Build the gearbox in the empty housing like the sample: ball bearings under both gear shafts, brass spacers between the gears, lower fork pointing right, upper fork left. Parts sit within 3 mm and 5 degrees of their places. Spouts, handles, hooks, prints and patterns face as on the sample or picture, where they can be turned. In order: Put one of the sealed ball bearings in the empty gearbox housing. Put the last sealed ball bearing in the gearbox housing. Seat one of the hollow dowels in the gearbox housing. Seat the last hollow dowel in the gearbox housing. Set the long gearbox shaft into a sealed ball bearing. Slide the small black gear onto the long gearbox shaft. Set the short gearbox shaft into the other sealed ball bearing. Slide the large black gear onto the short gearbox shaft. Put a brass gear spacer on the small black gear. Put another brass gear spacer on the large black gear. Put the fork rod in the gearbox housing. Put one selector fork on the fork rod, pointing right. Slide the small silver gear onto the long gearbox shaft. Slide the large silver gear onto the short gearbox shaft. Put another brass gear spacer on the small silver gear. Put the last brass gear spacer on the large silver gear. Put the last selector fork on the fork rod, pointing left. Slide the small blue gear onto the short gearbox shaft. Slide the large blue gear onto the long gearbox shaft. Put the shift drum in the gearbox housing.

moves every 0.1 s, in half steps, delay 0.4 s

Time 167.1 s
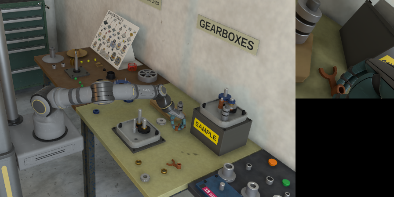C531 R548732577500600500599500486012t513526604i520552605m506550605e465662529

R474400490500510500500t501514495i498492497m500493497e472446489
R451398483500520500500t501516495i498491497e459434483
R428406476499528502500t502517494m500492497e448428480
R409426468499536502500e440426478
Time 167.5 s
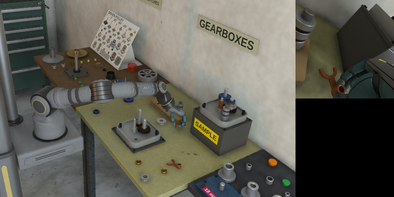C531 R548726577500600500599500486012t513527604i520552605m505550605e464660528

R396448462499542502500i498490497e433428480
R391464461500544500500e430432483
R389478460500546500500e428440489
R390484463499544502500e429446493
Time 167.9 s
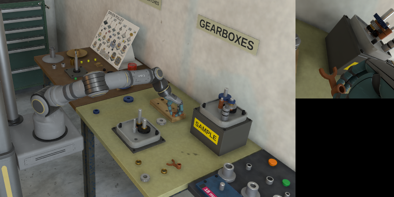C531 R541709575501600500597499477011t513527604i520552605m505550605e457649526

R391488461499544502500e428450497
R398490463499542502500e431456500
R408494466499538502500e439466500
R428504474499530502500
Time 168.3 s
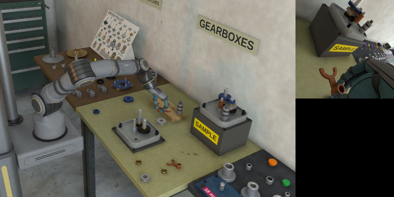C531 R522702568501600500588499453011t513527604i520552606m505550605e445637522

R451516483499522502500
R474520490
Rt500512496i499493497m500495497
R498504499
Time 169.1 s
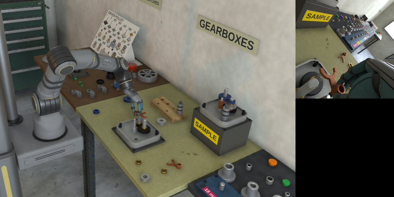C531 R497702560500600500567499426011t513527604i520552606m506550605e429627522

R493518502501510490500
R493524502501510490500
R495522503
R499518502
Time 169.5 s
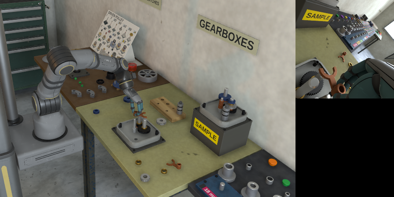C531 R497702560500600500567500426012t513527604i520552605m506551605e429627522

R500516500
R502522501
R500530500
R502538501
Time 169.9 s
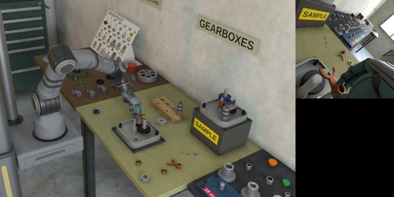C531 R496706560505600500563497423012t513527604i520552605m506551605e429627524

R500542500e525514499
R502538501
R502530501
R502522499
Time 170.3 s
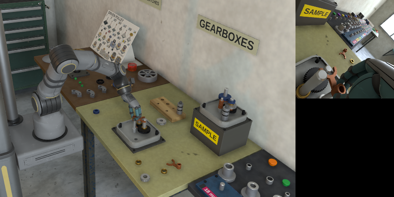C531 R496710560505600500563497422012t513527604i520552605m506551605e431627525

R500516500
R500516500
R500514500
hold
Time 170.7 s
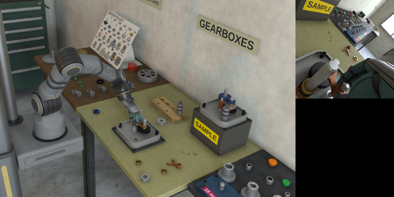C531 R496717560505600500563497423012t513527604i520552605m506551605e435630525

hold
hold
Rt501509498i499494499m499496499
Rt500503499i500498499m500499499
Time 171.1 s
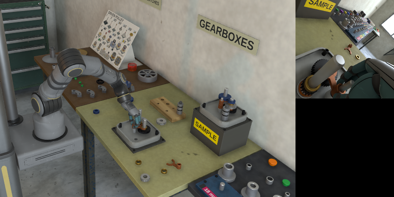C531 R496720560505600500563497423012t513527604i520552605m506551605e437631525

Rt500499500i500501500m500501500
Rt500499500
Rt500498500i500502500m500502500
Rt500498500i500502500m500503500
Rt500494500i500506500m500507500
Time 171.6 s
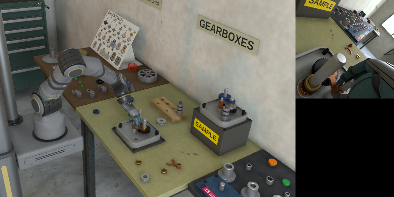C531 R496720560505600500563497423012t513527604i520552605m505551605e438631525

Rt500489500i500511500m500512500
Rt500487500i500513500m500514500
Rt500490500
hold
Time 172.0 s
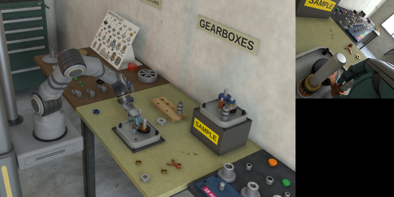C531 R496720560505600500563497423018t513524604i521555605m506554605e437631525

hold
hold
hold
hold
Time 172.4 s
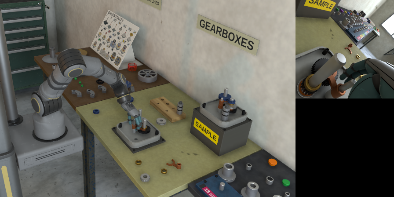C531 R496720560505600500563497423044t512511604i521568605m506568605e438631525

R498490493
R494480484500498500500
R485480460500494500500e449480481
R478488435500490500500e435480468
R473500408499486502500e420486453
R475506390499484502500e413496442
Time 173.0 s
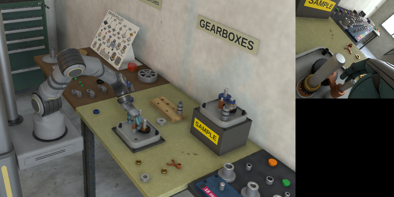C531 R496719559505600500563497423046t512510604i521569605m506569605e437630525

R482510380499482504500i499500500
R494512375499480504500
R507512375499480504500
R519512374499480502500
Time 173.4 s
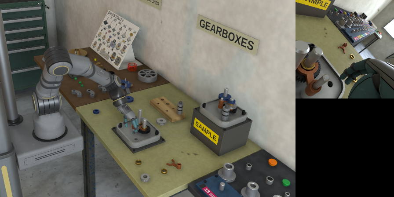C531 R492718548505600500568497427046t512510604i521569605m506569605e427627520

R535512377499480502500
R547512380499480502500
R561512389499480502500e508540454
R567512397498480501500e521546452
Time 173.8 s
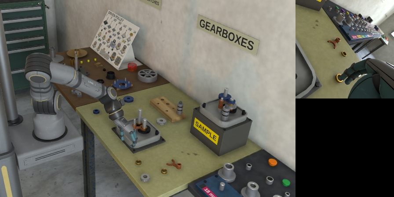C531 R491720526502600501577499436047t512510604i520569605m506569605e413630509

R568514412498482501500e530550455
R563518429498486501500e534546462
R547522454499490502500
R531526474
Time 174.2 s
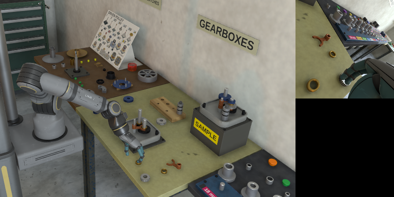C531 R499722505501600501584500446047t512510604i520569605m506569605e409635501

R514518488
hold
R502502501
R501500502
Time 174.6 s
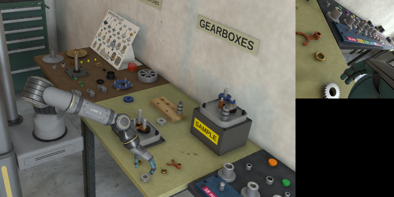C531 R509725493499600501588501453047t512510604i520569605m506569605e415644494

hold
hold
hold
hold
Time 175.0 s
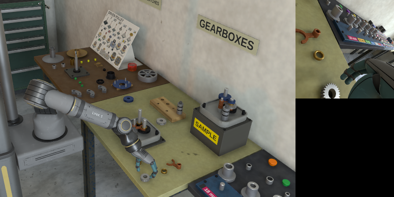C531 R510727492500600500589501454047t512510604i520569605m506569605e416646493

R501500502
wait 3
R502512501
R502524501
R502532501
R502528501
R501520502
R501514502
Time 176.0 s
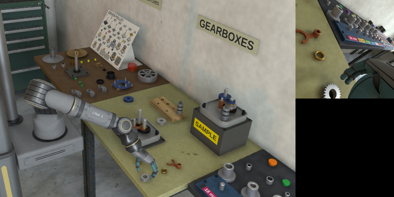C531 R511728492500600500588501453047t512510604i520569605m506569605e417646493

hold
hold
hold
Rt500503500i500497500m500498500
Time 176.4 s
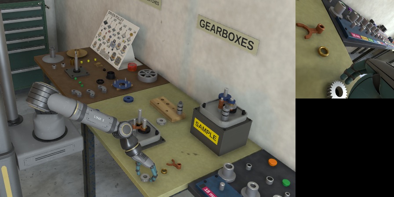C531 R511733492500600500588501453047t512510604i520569605m506569605e419648492

Rt500505500i500495500m500495500
Rt500505500
Rt500505500i500495500m500495500
Rt500504500i500495500m500496500
Rt500504500i500495500m500496500
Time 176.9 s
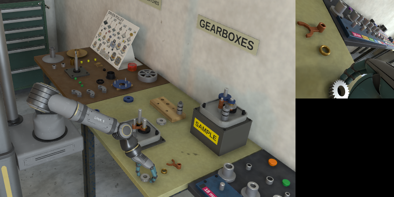C531 R511734492500600500589501453044t513511604i520567605m506568605e419648492

Rt500504500i500495500m500496500
Rt500499500i501500500m500496500
Rt500502500i500499500m500499500
Rt501507498i500498499m500499499
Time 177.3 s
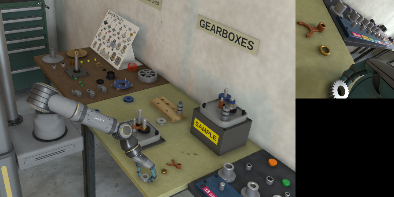C531 R511734492500600500589501453033t513516605i520561605m506562605e419648492

Rt501509498i499497499m500499499
R501486502t500506499
R503472509i500496500m500497500
R507452525498498499500e492480512
R511440547t500506499
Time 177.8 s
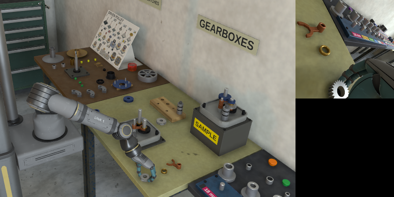C531 R511734492500600500588501453031t513517605i520560605m506560605e419648492

R517436574500496500500t501507499m500496499
R521438598500496500500t501508499i499496499
R518442612500494500500
R512444619500492500500t501509499i499495499m499495499e519472533
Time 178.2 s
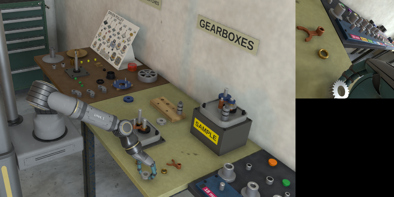C531 R511730494500600500589500454030t512517604i520559605m506561605e418646493

R506446619500488500500e516478530
R500446619502486501500e515480527
R493446619502486501500e512478531
R487444619502486501500e510478530
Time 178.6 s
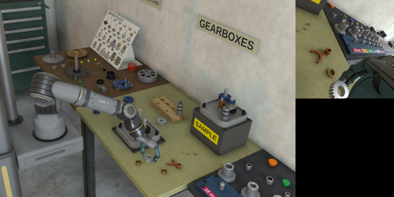C531 R514719509500600500590500456030t512518604i520559605m506560605e420640498

R481446618500484500500e508480530
R475446616499482502500
R470448612499480502500
R465448609502478501500
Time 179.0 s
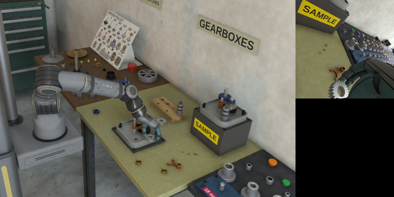C531 R514709530500600500593500463029t513518605i520559605m505560605e423636504

R464456598502478501500
R464466585502482501500
R473488563499486502500
R482504540500492500500e509500505
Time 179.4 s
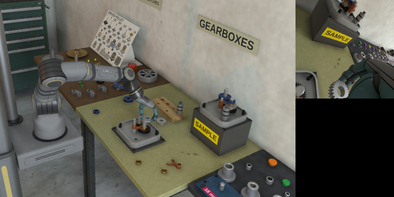C531 R510700550500600500596500472029t513518605i520559605m505560606e424632509

R492510519e508502500
R498506506502498501500e505504497
hold
hold
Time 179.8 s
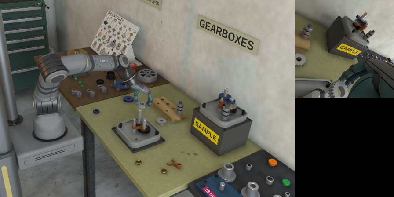C531 R504693566500600500599500484029t513518605i520559605m505560606e424630512

hold
hold
hold
R502502499
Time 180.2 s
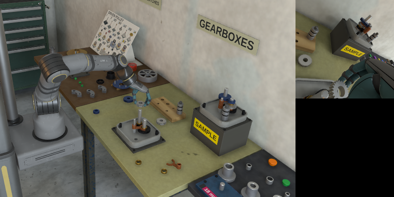C531 R503695568499600500599501486029t513518605i520559605m505560606e425631512

hold
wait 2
R499502510496502499500
R499506518494504498500
R499512518
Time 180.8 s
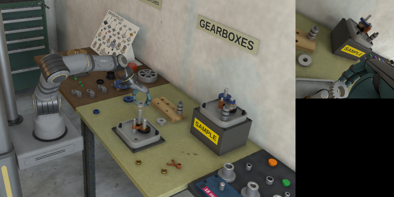C531 R503695568499600501599501486029t513518605i520559605m505560606e425631512

R501518511
R501524502
R502528501
R502524501
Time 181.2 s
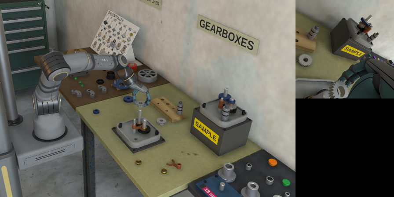C531 R503696570500600498599500484029t513518605i520559605m505560606e425630514

R500520500
R500518500
R500524500t500509498m501496498
R502534501
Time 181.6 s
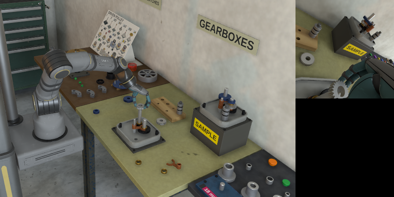C531 R503700570500600498599500484029t513518605i520559605m505560606e427629517

R502544501
R502552501
R500558500e527508508
R502554499
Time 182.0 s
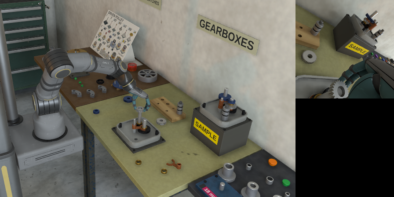C531 R503704570500600498599500484029t512518605i520559605m505560605e427629518

R500546500
R502534499
R500522500
R502512501
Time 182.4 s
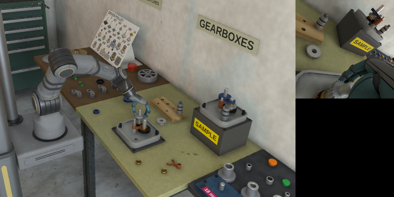C531 R503713570500600498599500484029t512517604i520559605m506560605e431629520

hold
hold
R500500500
hold
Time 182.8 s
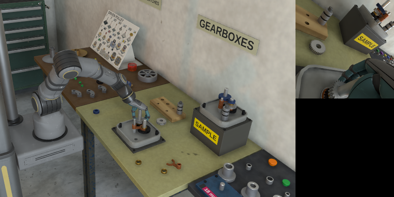C531 R503719570500600498599500484029t512517604i520559605m506560605e435630521

Rt501507499i499497499m500497499
Rt500502500i500499500m500499500
Rt500499500i500501500m500501500
Rt500499500i500501500m500501500
Rt500498500i500502500m500502500
Rt500498500i500503500m500503500
Rt500494500i500507500m500506500
Rt501490500i500512500m500511500
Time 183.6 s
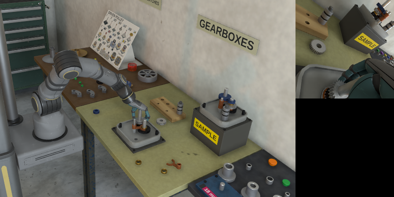C531 R503720570500600498599500484031t512517605i520560606m506561605e435631521

Rt501490500i500512500m500511500
hold
hold
Rm499501500
R502498501t500499500
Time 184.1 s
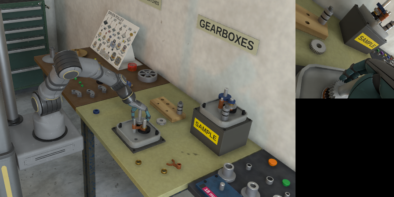C531 R503720570500600498599500484044t512511605i520567606m506567605e435631521

R502488501
R502476501
R509466505
R517464513500502500500
R536478527502506501500
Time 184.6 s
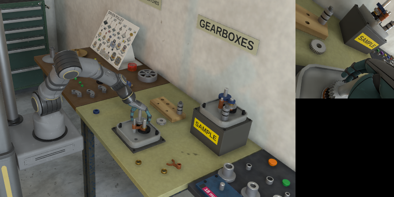C531 R503720570500600498599500484059t513504605i520575606m505575605e435631521

R552496541502510501500
R571512555502512501500e584544532
R583522565500512500500e596558542
R586530568500512500500e596568550
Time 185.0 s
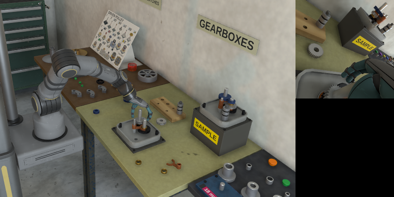C531 R504715571500600498599500484059t513503605i520575606m505575605e433630521

R584536567501512498500e585568559
R571542557502512499500
R556546544
R534544525501506498500
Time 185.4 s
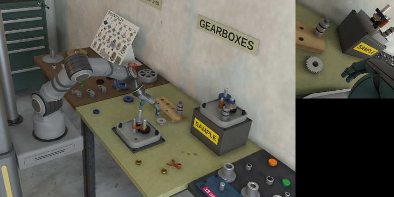C531 R515715580499600499597500478059t513503605i520575606m505575605e446636526

R519536514
R507522504
hold
hold
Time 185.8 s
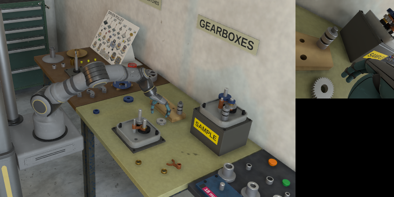C531 R528722590499600500596501471059t513503605i520575606m505575605e459647536

R500500500
hold
R500502500
R501512498
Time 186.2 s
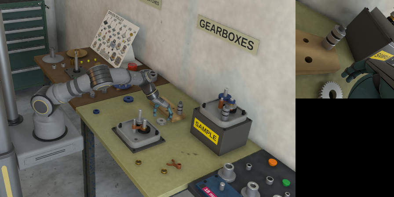C531 R530727592500600499595500470059t513503605i520575606m505575605e461651539

R501524498
R501530498
R500528500
R500522500
R500514500
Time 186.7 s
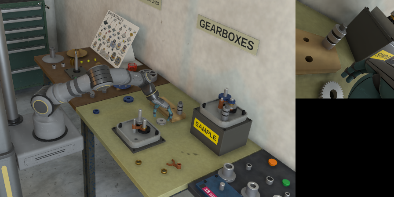C531 R530728592500600500595500470059t513503605i520575606m505575605e461651539

hold
R501502498
hold
hold
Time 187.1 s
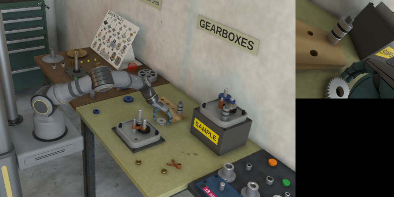C531 R530733592500600500595500470059t513503605i520575606m505575605e463653540

hold
R500500500t500502500i500498500m500497500
Rt500504500i500496500m500495500
Rt500505500
Rt500504500i500496500m500495500
Rt500504500i500496500m500495500
Rt500504500i500496500m500495500
Rt500504500i500495500m500495500
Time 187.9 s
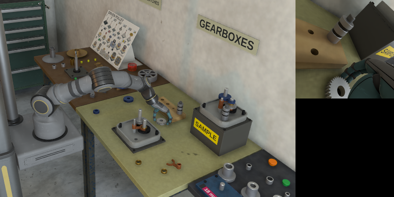C531 R530734592500600500595500470054t513506605i520573606m505572605e463653540

Rt500504500i500495500m500495500
Rt500499500i500495500m500501500
Ri500495500m500501500
Rt500502500i500499500m500499500
Rt500507499i499498499m500496499
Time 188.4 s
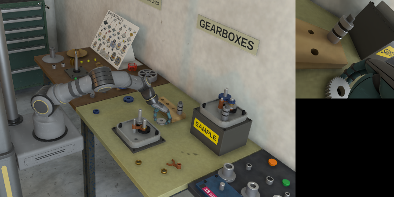C531 R530734592500600500595500470044t513510605i520567606m505566605e463653540

Rt501512499i499496499m500494499
hold
R500498500i500495500
R501486498m500495499
R501470498500498500500e493490488
R496444493500494500500e484476478
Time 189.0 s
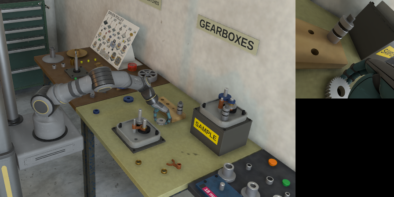C531 R530734592500600500595500470041t513511604i520565605m505565605e463653540

R489426486502486501500
R483416474500476500500
R476418463500464500500
R472428456500458500500
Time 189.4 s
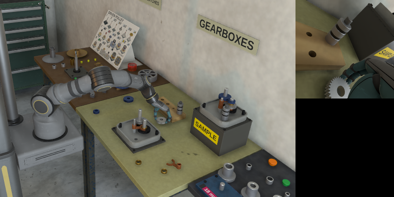C531 R530731592500600500595500470041t513511605i520565606m505565605e462652539

R470442453500456500500e440464428
R470454453500456500500
R470460453499454502500
R470462453499454502500
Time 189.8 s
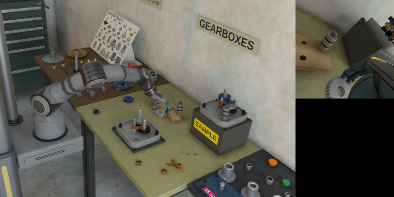C531 R527717587500600500599500486041t513511605i520565606m505565605e456644532

R470464453499454502500
R470466453500456500500
R472464454500456500500
R472464456500456500500
